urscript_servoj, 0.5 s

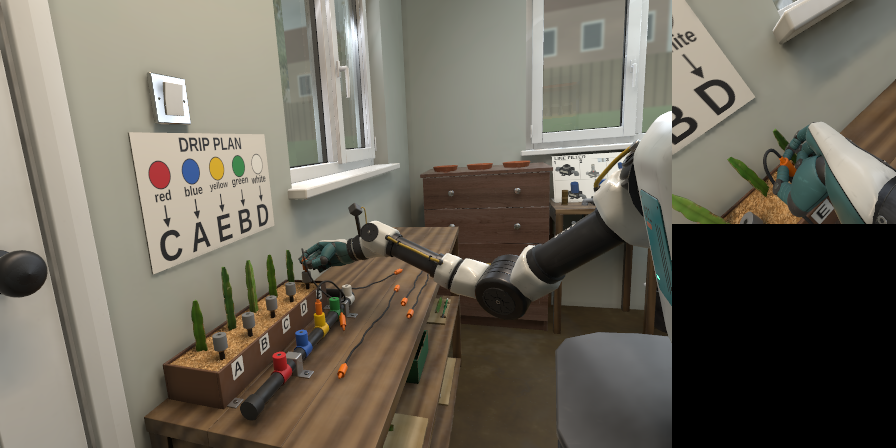R joints 50 24 70 47 -40 48, 770 -355 127, 62 70 -37, 76 -65 3, 0, tips 18 36 105, 18 57 108, 7 44 63, -10 41 57, -22 41 52. Torso joints 188. Base. Camera 206 465 409, 47 -86 -18, -88 -47 -8
servoj([0.8751, 0.4168, 1.2293, 0.8178, -0.7067, 0.8464])
rq_move(255)
set_thumb([0.018, 0.036, 0.105])
set_index([0.018, 0.057, 0.108])
set_middle([0.007, 0.044, 0.063])
set_ring([-0.010, 0.041, 0.057])
set_little([-0.022, 0.041, 0.052])
set_torso([0.188])
set_base([0.000, 0.000, 0.0000])

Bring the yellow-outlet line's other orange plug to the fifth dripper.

servoj([0.8242, 0.4078, 1.1802, 0.9667, -0.5071, 0.5412])
set_thumb([0.021, 0.060, 0.090])
set_index([0.025, 0.032, 0.089])
set_middle([0.007, 0.045, 0.063])
set_ring([-0.010, 0.043, 0.056])
set_little([-0.022, 0.041, 0.051])
set_base([0.000, 0.000, 0.0008])
